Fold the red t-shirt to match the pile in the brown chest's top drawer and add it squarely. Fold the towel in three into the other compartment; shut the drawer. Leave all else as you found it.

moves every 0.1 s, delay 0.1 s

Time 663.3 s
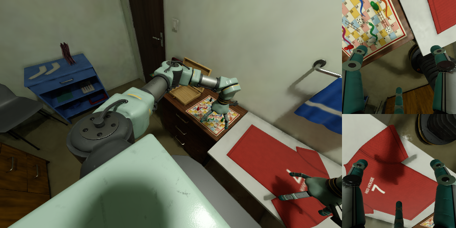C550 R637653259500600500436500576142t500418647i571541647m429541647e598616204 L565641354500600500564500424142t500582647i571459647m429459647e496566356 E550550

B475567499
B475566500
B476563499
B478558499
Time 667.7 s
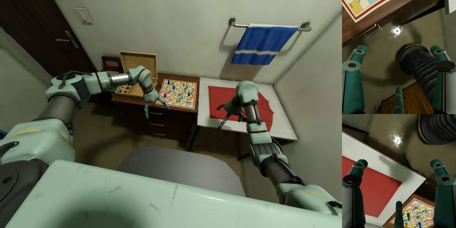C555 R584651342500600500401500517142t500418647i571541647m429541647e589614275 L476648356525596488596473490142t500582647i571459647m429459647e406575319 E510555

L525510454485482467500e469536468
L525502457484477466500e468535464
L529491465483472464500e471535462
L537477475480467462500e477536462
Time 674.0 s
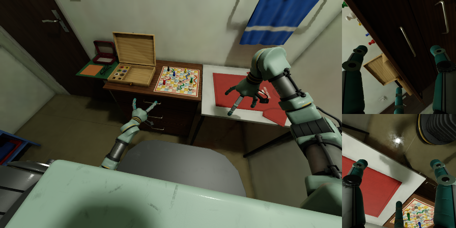C555 R584613343500600500401500517142t500418647i571541647m429541647e612581285 L455652367515534593494594466142t500582647i571459647m429459647e420639247 E510555

Re505503505 L500521500e500526503
Re503502505 L500519500e500523503
Re502502504 L499516499e500519502
R500499499e501502504 L499514499e500515502
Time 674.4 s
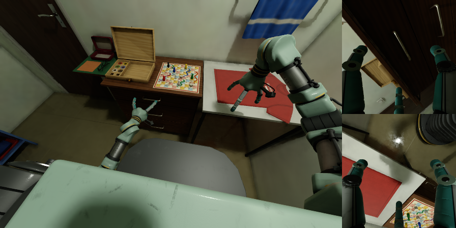C555 R584605343500600500401500517142t500418647i571541647m429541647e614573286 L455650367515534593494594466142t500582647i571459647m429459647e420638247 E510555

Re500502503 L499511499e500512502
L500509499e501509502
L500506499e501506502
Le501504502
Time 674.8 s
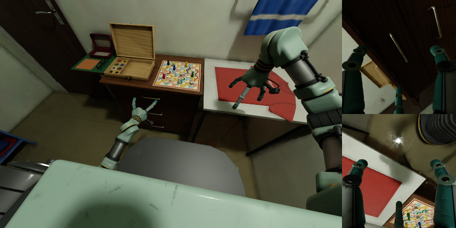C555 R584601343500600500401500517142t500418647i571541647m429541647e615570286 L455650367515534593494594466142t500582647i571459647m429459647e420638247 E510555

hold
hold
hold
L500500502t500498500i498501500m502501500
L501502505t500490500i491505500m509505500
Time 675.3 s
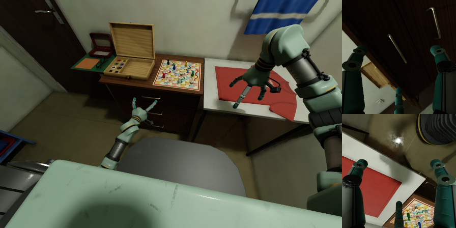C555 R584600343500600500401500517142t500418647i571541647m429541647e615569286 L455650367515534593494594466142t500582647i571459647m429459647e420638247 E510555

L501503508t500488500i490506500m510506500
L501503509t500490500i490506500m510506500
L501503509t500493500i491505500m509505500
L502503509t500494500i490505500m510506500
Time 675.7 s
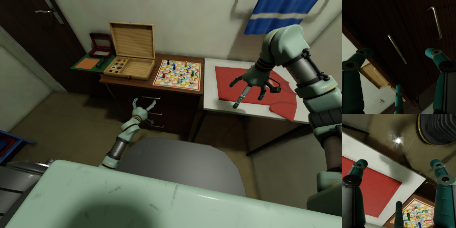C555 R584601343500600500401500517142t500418647i571541647m429541647e615569286 L455651369515534593494594466121t500569647i559466647m441466647e421638249 E510555

L502503509t500495500i490505500m510506500
L502502509t500494500i491506500m510505500
L502503509t500493500i491506500m510506500
L502502509t500492500i490506500m510506500
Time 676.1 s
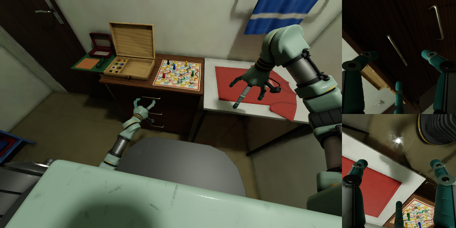C555 R584601343500600500401500517142t500418647i571541647m429541647e615569286 L456652372515534593494594466098t500561647i547473647m453473647e422638252 E510555

L502503509t500492500i491505500m504503500
L501503509t500491500i496502500m504502500
L501503509t500491500i497502500m503502500
L501503509t500491500
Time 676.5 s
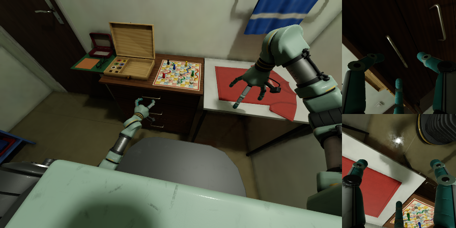C555 R584601343500600500401500517142t500418647i571541647m429541647e615569286 L456654375515534593494594466078t500550647i539478647m460477647e423638255 E510555

L502502509t500493499i488507498m512507498
L502503509t500497500i499500500m501500500
L502502509
L501502510
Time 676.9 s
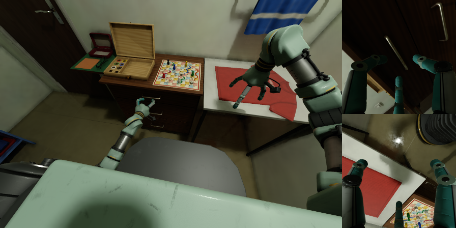C555 R584601343500600500401500517142t500418647i571541647m429541647e615569286 L457655378515534593494594466065t500543647i533481646m466480646e424637257 E510555

L501502510m498499500
L501503509
L501503509
L502502509
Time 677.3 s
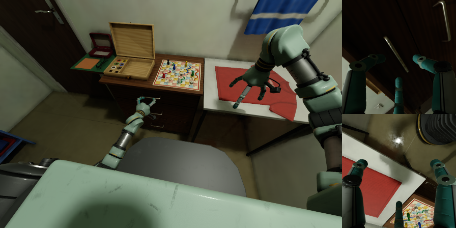C555 R584601343500600500401500517142t500418647i571541647m429541647e615569286 L457656381515534593494594466070t500543647i537479647m463478647e425637260 E510555

L502503509
L502503509
L501503509
L501502509
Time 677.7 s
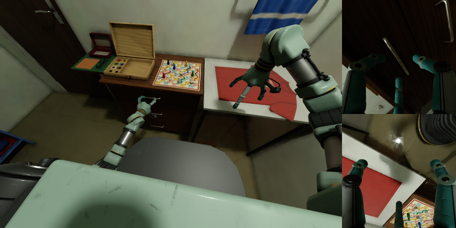C555 R584601343500600500401500517142t500418647i571541647m429541647e615569286 L458657384515534593494594466070t500543647i537479647m463478647e426637263 E510555

hold
hold
hold
L500499500
